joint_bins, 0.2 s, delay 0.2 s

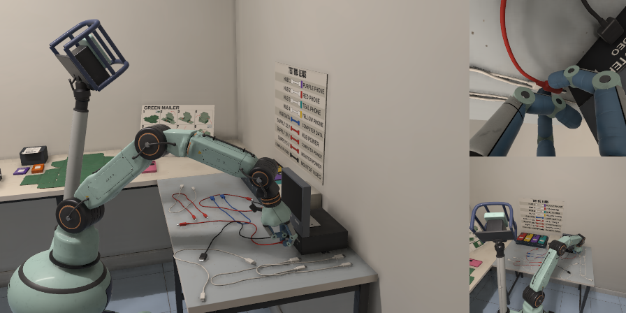R joints 29 31 67 17 59 -37, 595 -275 45, 26 1 -96, 96 4 26, 19, tips 0 28 101, 12 3 134, -12 2 134. Torso joints 74. Base. Camera 171 -1407 710, 22 93 -30, 97 -24 -2

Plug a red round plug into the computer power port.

126 130 131 132 121 123 8 128 128 128 128 128 128 128 128 128 128 128 128 128
